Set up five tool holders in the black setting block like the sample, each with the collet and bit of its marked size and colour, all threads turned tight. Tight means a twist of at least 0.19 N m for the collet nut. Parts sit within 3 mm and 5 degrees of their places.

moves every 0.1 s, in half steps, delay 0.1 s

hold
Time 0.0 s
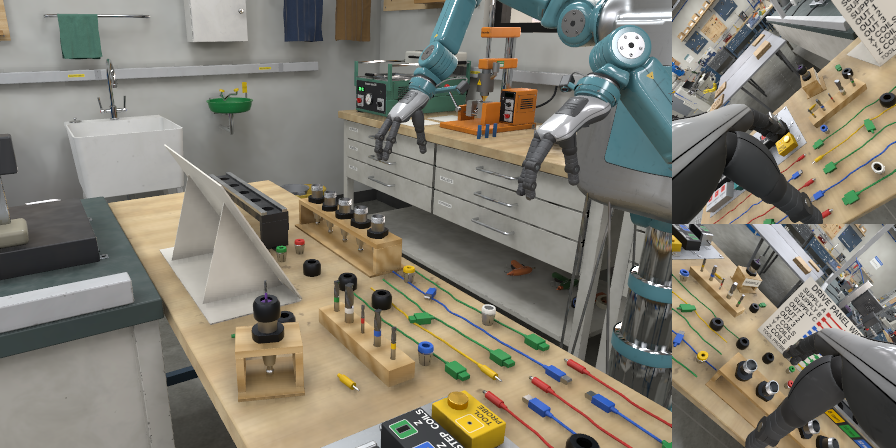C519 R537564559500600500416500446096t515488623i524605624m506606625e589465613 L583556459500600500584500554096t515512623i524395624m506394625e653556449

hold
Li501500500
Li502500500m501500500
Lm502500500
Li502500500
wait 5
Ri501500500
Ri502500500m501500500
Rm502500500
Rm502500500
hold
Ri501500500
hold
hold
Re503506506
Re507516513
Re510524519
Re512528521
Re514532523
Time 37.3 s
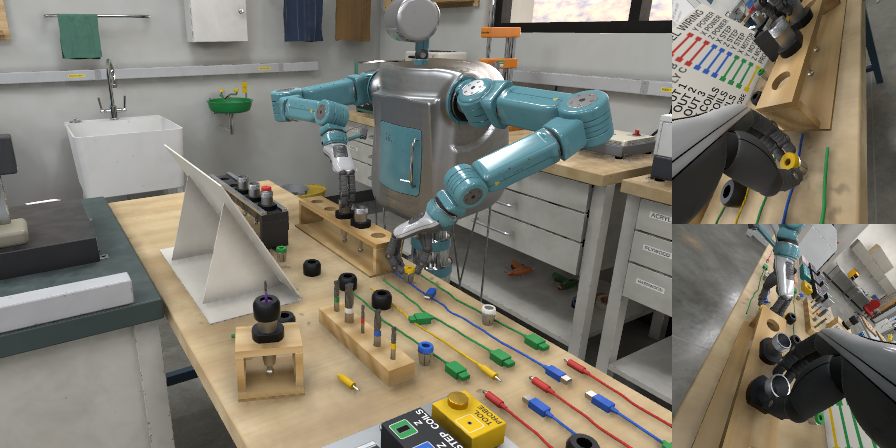C519 R504598574500600500516500401025t515527624i524566625m506566625e463550661 L538620521501600500596499473017t515468624i524436625m506436625e623541525

R500446500t502525491 L496440504t502479492
R502424500t502525491i498486496m500487495e498450498 L483412512
R500416502 L467400527t502478492
R493422505500504500500 L450404541
R483436510500510500500t503525491 L436416554
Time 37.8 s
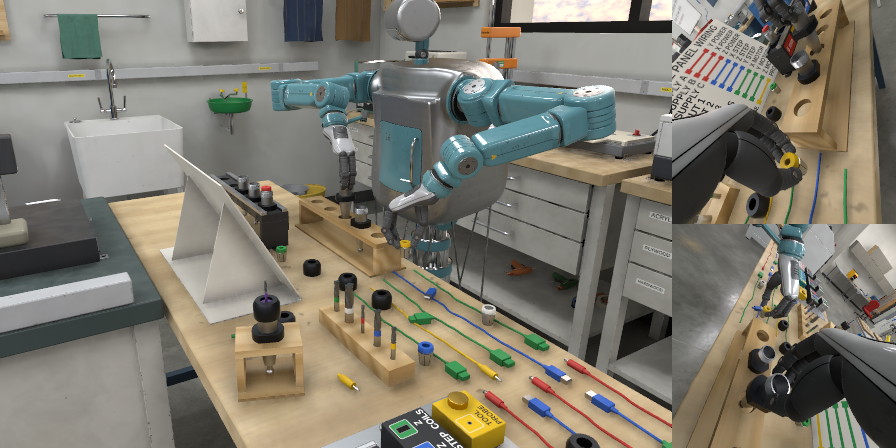C519 R504582575500600500516500401023t515529624i525566625m507566625e462540661 L533600525501600500596499473017t515468624i523437625m505437625e624538525

R461446528500520500500 L423428563
R439450548500530500500 L417440570
R419456562500538500500 L412452574e399534468
R411460568500540500500e476472578 L410460576
R407464571502542500500e480474584 L408466575
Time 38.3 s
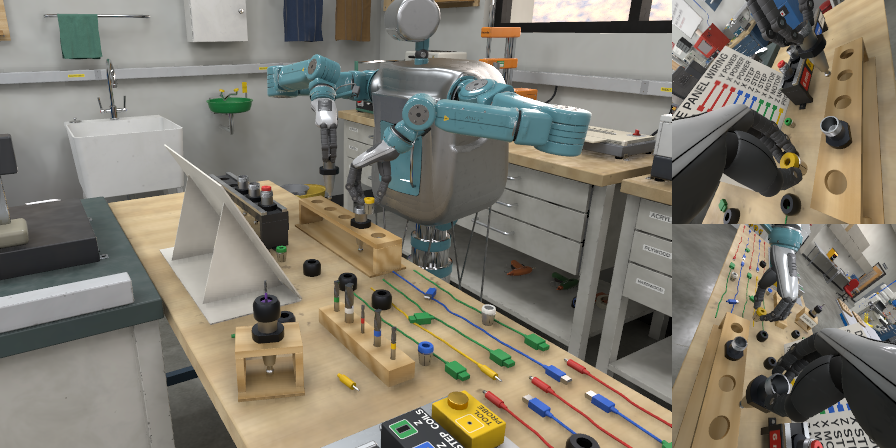C519 R489569586500600499491499400023t515529624i525566625m507566625e457533676 L512584542501600500596499473017t515468624i523437625m505437625e600547517

R406466573500542500500e486480583 L408472577
R406472573500542500500e490488579 L408478579
R404474573502540500500e494490578 L408482579
R404478573502540500500e499492574 L408486579
R404482573500542500500e503492571 L406490579
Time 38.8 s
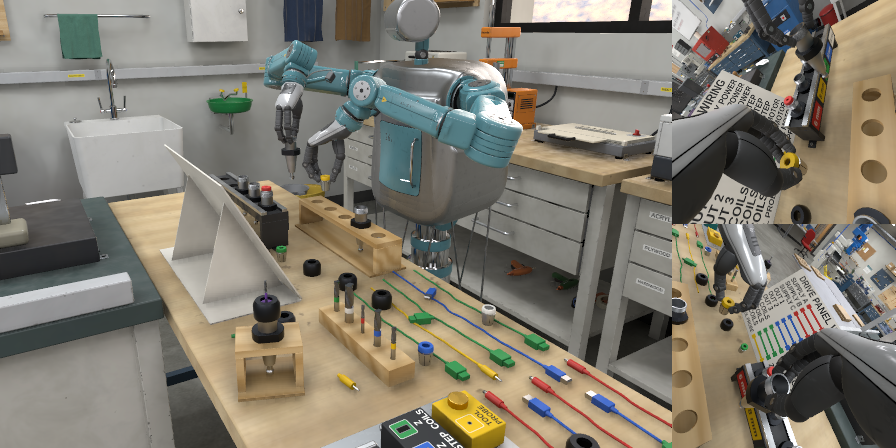C519 R464562605500600500454500411023t515529624i525566625m507566625e454530698 L487578563501600500596499473017t515468624i523437625m505437625e566549520

R404486575500542500500 L406494579t501478492i499513496m500511496
R402490575502542500500 L408496579
R402498573502542502500t505525491i497486496m499487495 L408502577
R407508571500540502500 L406506577
R413522568500538500500 L410510576
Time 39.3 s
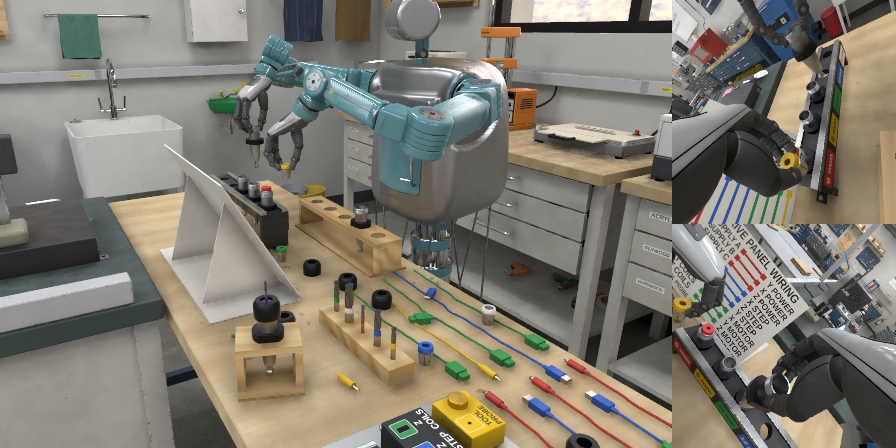C519 R438561625500600500424500435023t516529624i525566626m506566625e456531714 L462577584502600500596499473016t514468624i524437625m505437625e537548536

R426532559500536500500 L417514572
R450542539502530502500e504516522 L432520554
R474544522500522502500e501512508 L454522536
R491528507500512500500e500508502 L478514516
Rt502525491m500489495
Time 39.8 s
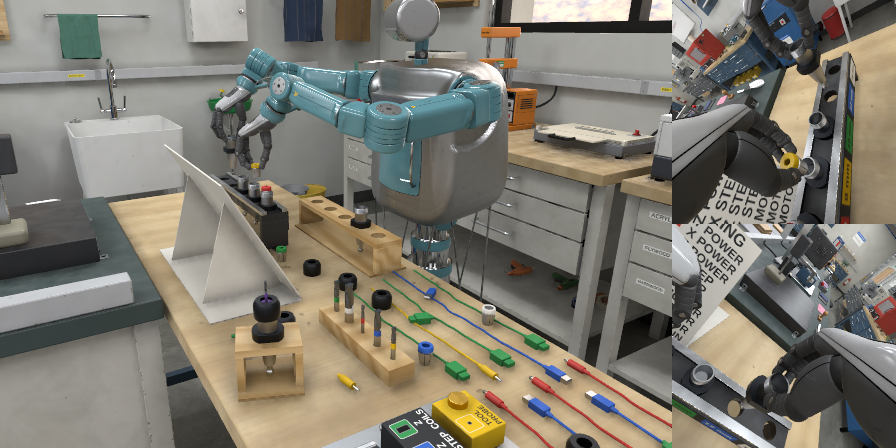C519 R423571636500600500409500458023t517528624i524566626m506565625e457535719 L445581599501600500596499473016t514468624i524437625m506436625e525549551

hold
L500500498
hold
hold
hold
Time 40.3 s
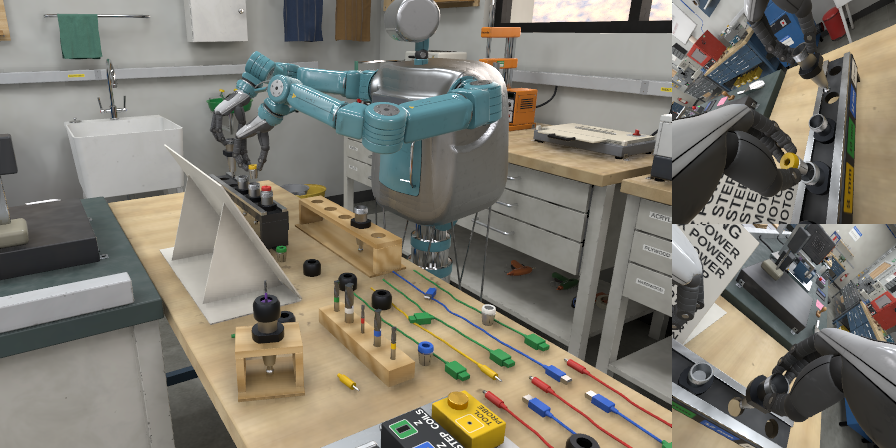C519 R423571636500600500409500458023t516528624i524566626m506566625e457535719 L444581599501600500596499473016t514468624i524437625m506436625e525549551

hold
R500496498
Lt503478492m500512495
hold
hold
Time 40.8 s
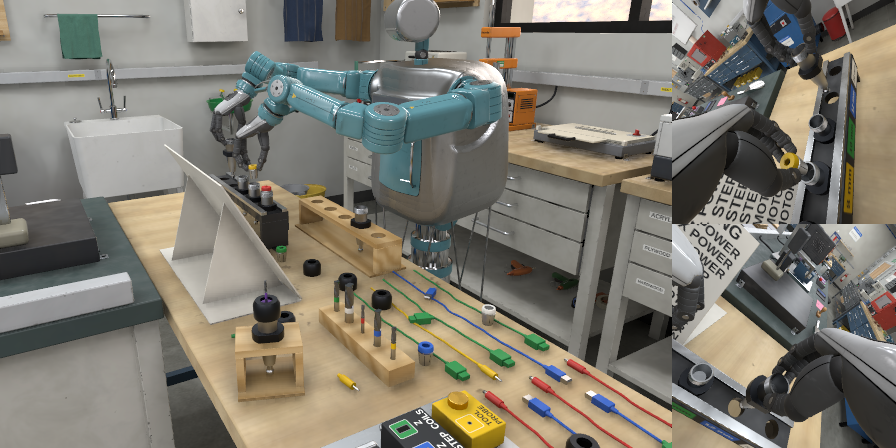C519 R423571636500600500409500458023t516528624i524566626m506566625e457535718 L444581599501600500596499473016t514468624i524437625m506436625e525549551

R502520500500504502500 L500512498
R502546502500508502500 L500524498498498502500
R500562502 L500528498
R500564500t501525491m499489496 L502522500
R502558500 L502520500e502504496
